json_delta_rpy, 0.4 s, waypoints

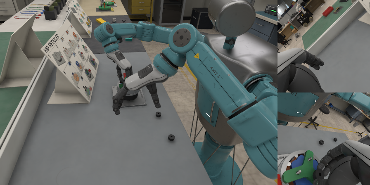R 550 -84 950, 1 -1 -100, -57 82 -1, 16, tips 15 31 124, 23 64 125, 6 61 124. L 541 233 1060, 1 0 -100, -100 0 -1, 96, tips 15 12 123, 21 -106 124, 4 -106 125. Base. Camera 620 642 1409, -16 -80 -58, -99 17 3

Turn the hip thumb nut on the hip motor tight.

{"right": {"position": {"x": -0.6, "y": -0.8, "z": 0.7}, "rotation": {"roll": 0.6, "pitch": 0.1, "yaw": -51.3}, "grip": 0.00, "thumb": {"thumb_x": 2.5, "thumb_y": 12.8, "thumb_z": -3.1}, "index": {"index_x": -0.7, "index_y": -4.1, "index_z": -1.0}, "middle": {"middle_x": 0.0, "middle_y": -5.0, "middle_z": -1.5}}, "left": {"position": {"x": -0.8, "y": -0.6, "z": 0.7}}, "base": {"forward": -0.1, "left": 0.0, "turn_left": 0.0}}
